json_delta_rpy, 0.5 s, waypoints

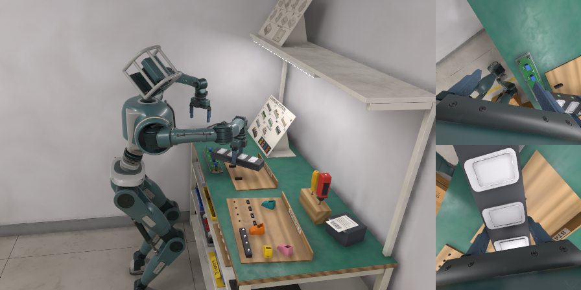R 495 -56 99, 0 0 -100, 64 77 0, 74. L 337 260 213, 0 0 -100, 72 -70 1, 110. Base. Camera -8 -1767 997, 20 88 -42, 98 -20 5

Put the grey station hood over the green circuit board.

{"right": {"position": {"x": 0.0, "y": -0.1, "z": 13.0}, "rotation": {"roll": 0.0, "pitch": 0.0, "yaw": 39.1}, "grip": 0.59}, "left": {"position": {"x": -0.1, "y": 0.0, "z": 0.0}}, "base": {"forward": 0.0, "left": -0.2, "turn_left": 0.0}}
